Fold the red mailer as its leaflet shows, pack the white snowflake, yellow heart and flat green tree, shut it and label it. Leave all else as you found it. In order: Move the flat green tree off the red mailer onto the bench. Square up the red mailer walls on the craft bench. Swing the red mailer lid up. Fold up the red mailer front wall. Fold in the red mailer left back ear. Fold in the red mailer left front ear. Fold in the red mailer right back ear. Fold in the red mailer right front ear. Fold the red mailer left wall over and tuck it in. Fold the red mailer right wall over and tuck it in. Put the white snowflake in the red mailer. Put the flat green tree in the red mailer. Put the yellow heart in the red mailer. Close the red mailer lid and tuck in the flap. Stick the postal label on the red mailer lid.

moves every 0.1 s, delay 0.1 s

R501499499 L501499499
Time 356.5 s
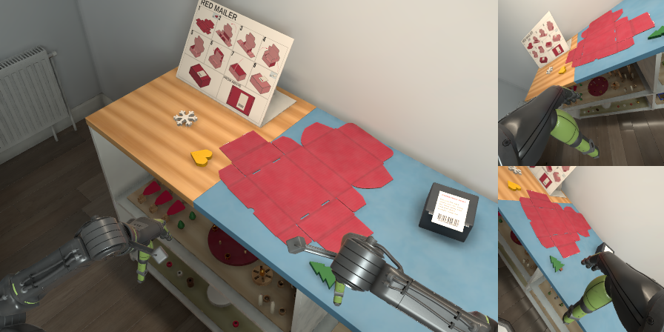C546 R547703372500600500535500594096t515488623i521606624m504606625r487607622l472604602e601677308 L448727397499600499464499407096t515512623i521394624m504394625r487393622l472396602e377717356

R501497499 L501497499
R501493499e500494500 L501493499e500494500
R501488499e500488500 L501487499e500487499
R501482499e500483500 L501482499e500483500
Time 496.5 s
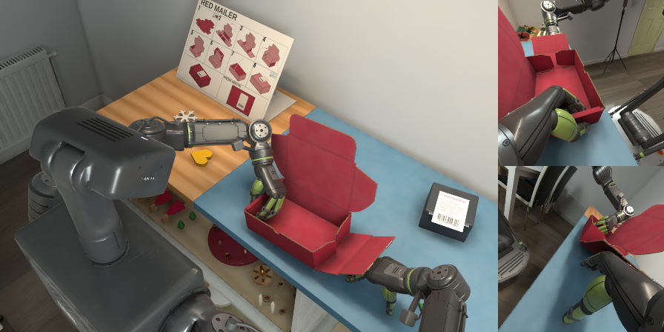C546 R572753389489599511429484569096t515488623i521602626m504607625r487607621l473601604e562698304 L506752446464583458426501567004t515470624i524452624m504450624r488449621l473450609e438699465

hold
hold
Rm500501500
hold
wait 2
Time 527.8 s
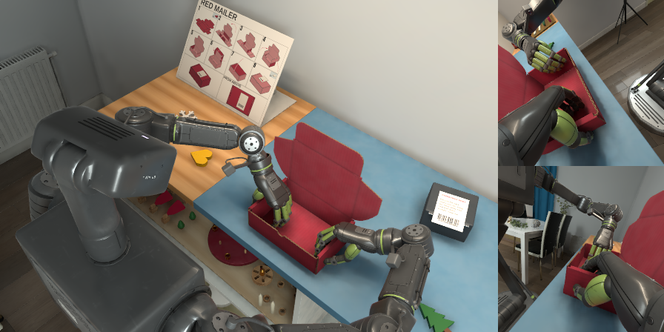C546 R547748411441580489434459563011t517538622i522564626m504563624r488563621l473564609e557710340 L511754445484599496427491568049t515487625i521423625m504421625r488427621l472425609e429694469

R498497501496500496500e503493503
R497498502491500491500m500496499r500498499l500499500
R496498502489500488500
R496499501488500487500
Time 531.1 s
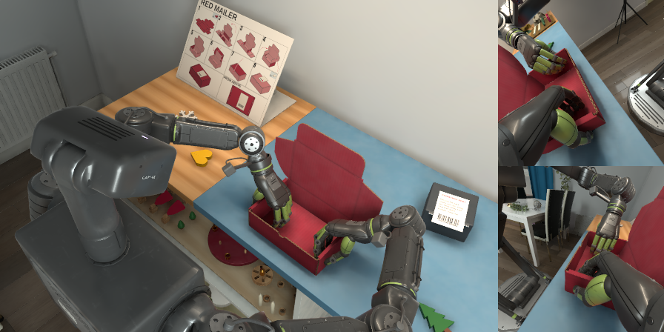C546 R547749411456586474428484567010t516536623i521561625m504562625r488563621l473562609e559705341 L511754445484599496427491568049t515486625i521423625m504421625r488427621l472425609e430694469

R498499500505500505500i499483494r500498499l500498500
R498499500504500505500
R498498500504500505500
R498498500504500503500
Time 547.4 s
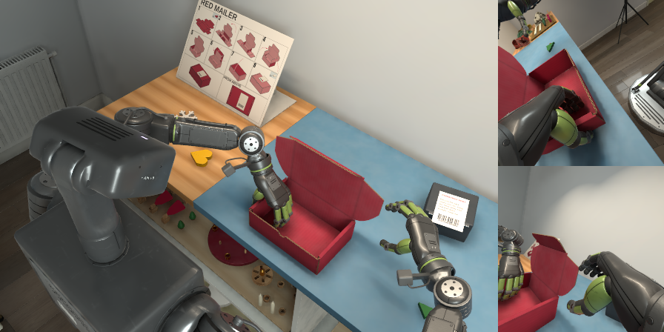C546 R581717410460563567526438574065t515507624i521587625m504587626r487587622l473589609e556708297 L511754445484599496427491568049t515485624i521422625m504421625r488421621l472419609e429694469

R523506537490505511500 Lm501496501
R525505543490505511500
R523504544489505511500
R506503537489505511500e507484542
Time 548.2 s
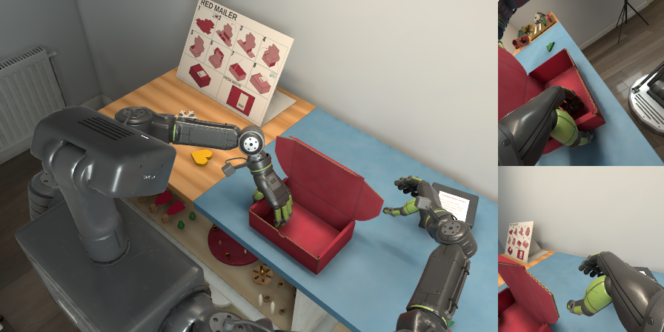C546 R590723437446565553552476582065t515507624i521587625m504587626r487587622l473589609e563700328 L511754445484599496427491568049t515485624i521422625m505421625r488421621l472419609e429694469

hold
Lt499495500
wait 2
R498499500 Lt500495499
hold
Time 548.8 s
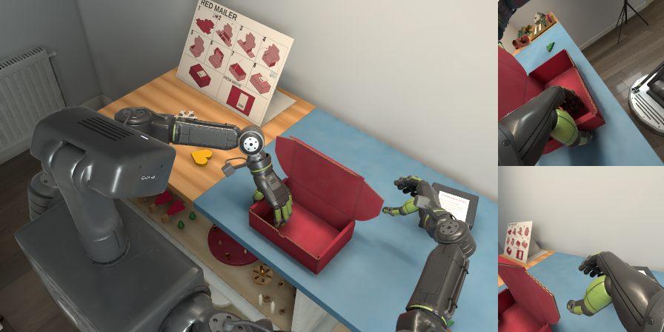C546 R590723437446565553552476582065t515507624i521587625m504587626r487587622l473589609e563700328 L511754445485599496427491568049t514485625i521422625m504421625r488421621l472419609e429694469

hold
hold
R490497496500499500500t500506500i500495500m500495500r500490500l500490500 Lt500495500
R480495492
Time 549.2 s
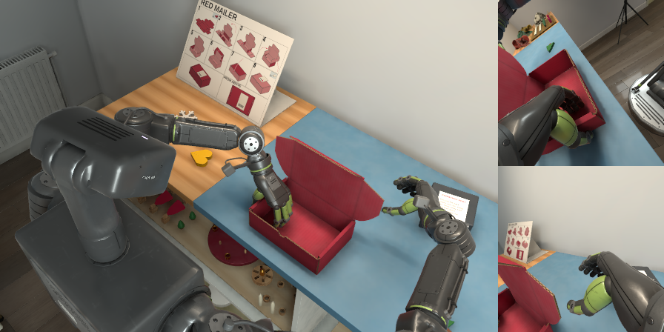C546 R589723437446565553552476582065t515507624i521587625m504587626r487587622l473589609e563700328 L511754445485599496427492568049t515485624i521422625m504421625r488421621l472419609e429694469

R477495486i500495500m500495500r500495500l499495499 Lm500496502
R478497482t500504500i500495500m500495500r500497500l499499499
R478499484t501504500i500495500m500495500
R477500488i500498500m500498500l500499500 Lm500495501
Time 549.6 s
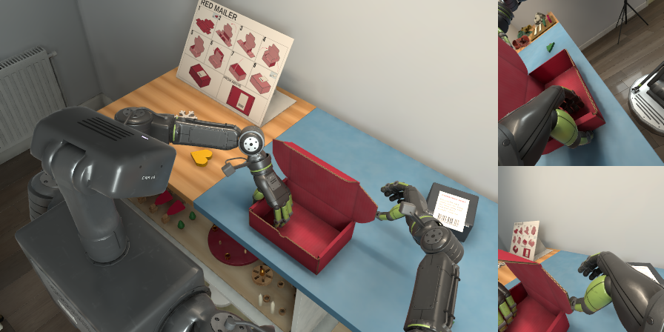C546 R580721430446565553552476582050t514515624i521580625m504580626r487579622l472580609e563700317 L511754445485599496427492568049t515486624i521422625m504422625r488421621l472419609e429694469

R478499494t502512498i500493499m500496499
R480499499t503520496i500489498m500494498 Lt500494500
R483499502t502497501i500499500m500499500
R484498505t501488502i500504501
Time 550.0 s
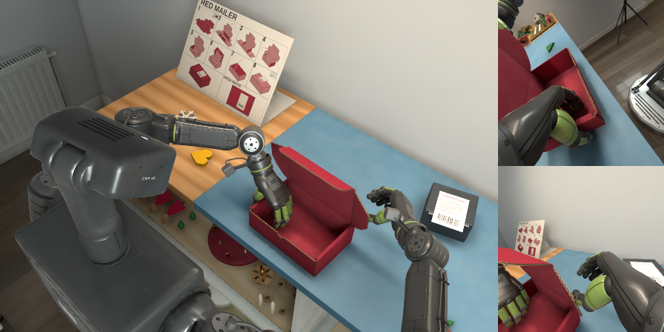C546 R572721428446565553551476582026t514531622i521571624m504574624r487577622l472579609e563700311 L511754445484599496427491568049t514485625i521422625m505420625r488421621l472419609e429694469

R485498508t501481503
R485498510t502486501e502496507 Lt502496499
R486498512t503489501e502496508 Lm498499501
R487499513499500500500t504491500
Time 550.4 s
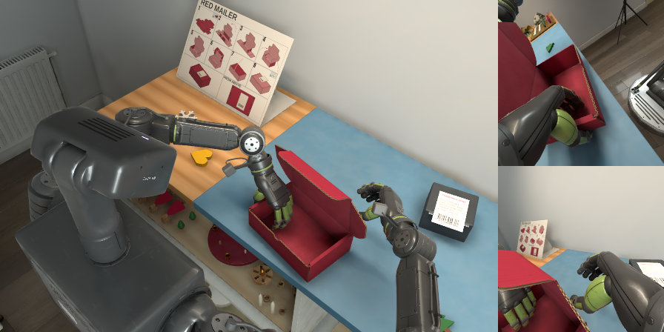C546 R566720432446565553551476582046t513515625i521576625m504576625r487577622l472579609e563699311 L512754445484599496428492568049t514484624i521422625m505418625r488421621l472419609e430694469

R487500513t504495500 Lt502497500m498501501
R488499513t503497500 Lt502498500
R488499513t503499500 Lm499502501
R489500512t502500500 Lt502498500
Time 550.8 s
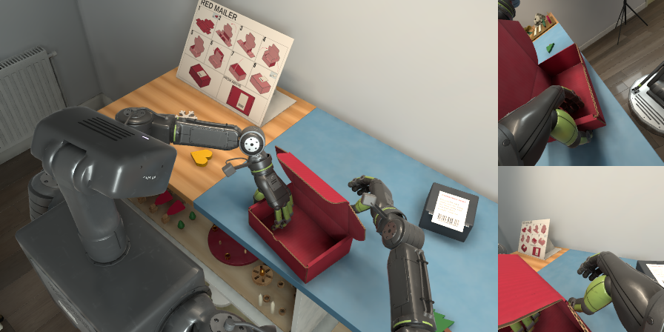C546 R562720437445565552551476583050t515511625i521577626m504577625r487577622l472579609e564698316 L512754445485599496428492568049t515484624i521422625m504419625r488421621l472419609e430694469

R493500508t502501500 Lm499502501
Rt502501500 Lt502498500m499502501
R498499501t501502500 Lm499503501
Lt502498500
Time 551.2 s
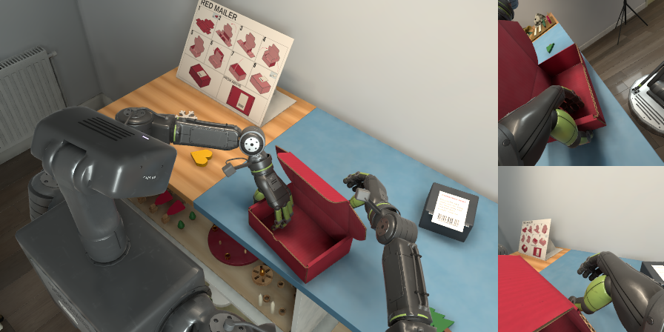C546 R560720440445565552551476583048t516514625i521577626m504577625r487577622l472579609e564698319 L512754445485599496428492568049t515484624i521422625m504419626r488421621l472419609e430694469

Rt501501500
Rt500501500 Lt502498500m500503501
R502499502 Lt501498500m500502500r500503500l500503500
R517499512 Li500501500m500504500r499500500l500501500
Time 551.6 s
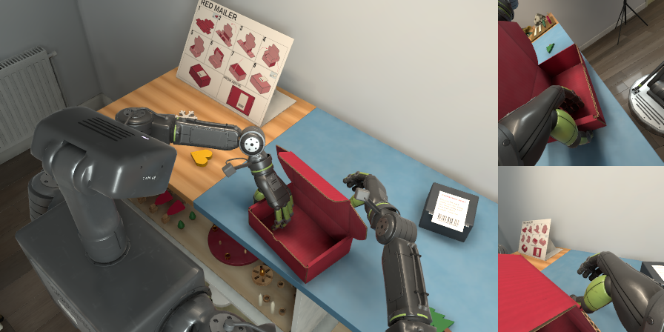C546 R560720440445565552551476583045t516517625i521577626m504577625r487577622l472579609e564698319 L512754445485599496428492568049t515485624i521422625m504420626r488421621l472419609e430694469

R534499519
R543499508t499500500 Lm500504500r500499500
R544499491501500500500 L497499501m500504500
R543499478 L496481502m500504500
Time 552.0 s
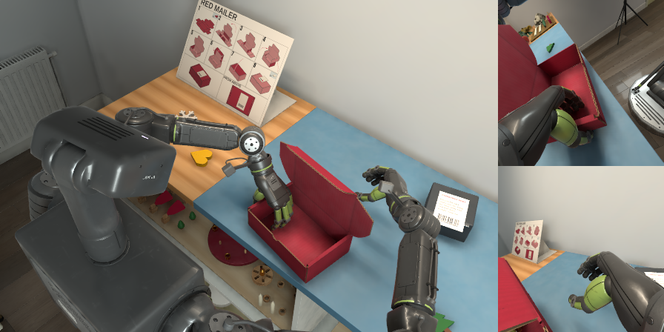C546 R575721444445565552551477583045t516517625i521577626m504577625r487577622l472579609e563700327 L512754445485599496427492568048t515485624i521422625m504421625r487422621l472420609e430694469

R537499473e501497495 L495459503500499501500
R522498481 L495450502494497500500t499500500m500499500
R506498493 L495455499489494501500t499501500m500498500
L497469497488490502500
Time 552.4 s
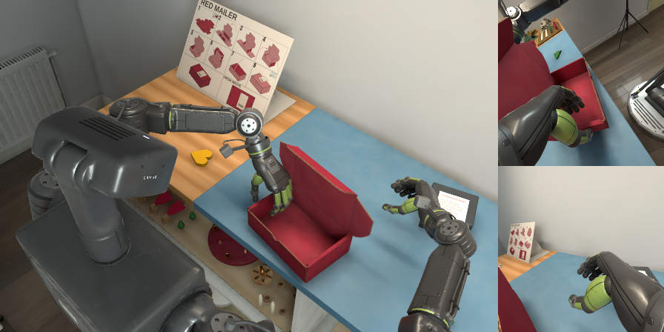C546 R589721435445565553551476583045t515517625i521577626m504577625r487577622l472579609e563700326 L510738445484598490425495566045t515483624i521422625m504424625r488422621l472420609e427688471

L500481494489487503500e496495502
L501489491490486504500
L501493489490485505500
L501496489491485505500
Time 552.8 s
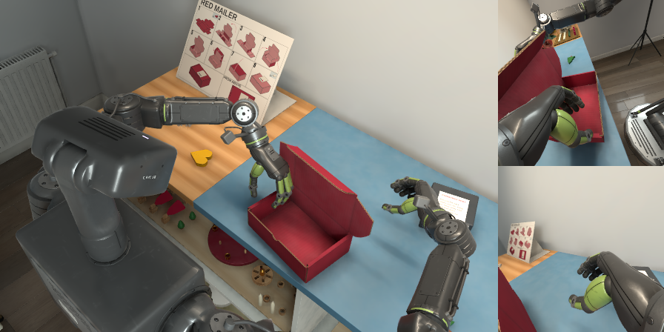C546 R589721436445565552551477583045t515517625i521577626m504577625r487577622l472579609e563700326 L511730442483594471414500550046t515484624i521422625m504423625r488422621l472420609e425686472

L501497489492485504500
L502497489492485504500
L502498489491485504500
L503498488491485504500
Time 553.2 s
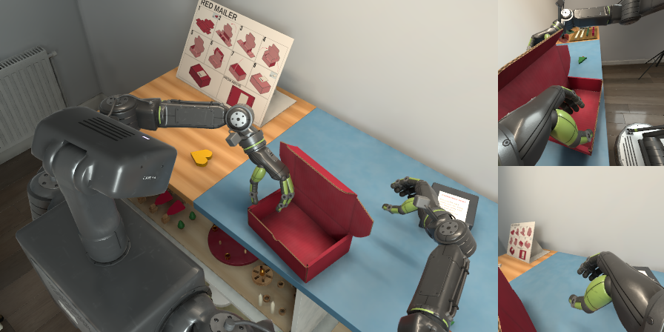C546 R589721435445565552551476583045t515517625i521577626m504577625r487577622l472579609e563700326 L512729436485588455404499529046t515484624i521422625m504423625r488422621l472420609e422687473

L503498487491485504500
L504499486491485504500
L505501485491485503500e496497501
L507502483491484502500e500499500
